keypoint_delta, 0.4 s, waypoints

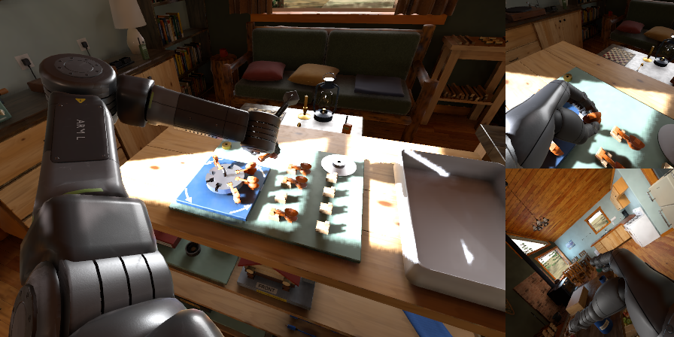R 492 -69 -124, 73 9 68, 68 -23 -70, 96, tips 15 -12 123, 21 106 124, 4 106 125, -13 107 122, -28 104 102. L 43 402 569, 46 82 34, 60 0 -80, 8, tips 15 -34 124, 23 -57 126, 6 -58 125, -10 -41 57, -22 -41 51. Base. Head 49 38. Camera 532, -3 64 77, 100 4 0

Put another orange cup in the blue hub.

R500500500499500500499500500 L432517521459498555457498530t501481493i498510496m499509496r500498499l500500500 E500500
